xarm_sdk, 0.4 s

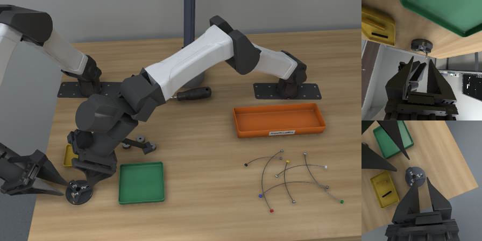R 438 -289 59, 10 59 -80, 99 -17 0, 24. L 405 -226 60, 25 -67 -70, 94 35 1, 38. Camera 854 -5 777, -65 -2 -76, -2 100 -1
right.set_servo_cartesian([437.8, -289.4, 59.5, -179.7, -36.4, 80.1])
right.set_gripper_position(271)
left.set_servo_cartesian([405.2, -225.8, 60.5, 179.5, 45.4, 110.2])
left.set_gripper_position(431)

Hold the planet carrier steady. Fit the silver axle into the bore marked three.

right.set_servo_cartesian([437.8, -288.1, 58.3, -179.7, -36.4, 80.1])
left.set_servo_cartesian([408.5, -236.6, 52.7, 179.9, 45.2, 110.9])
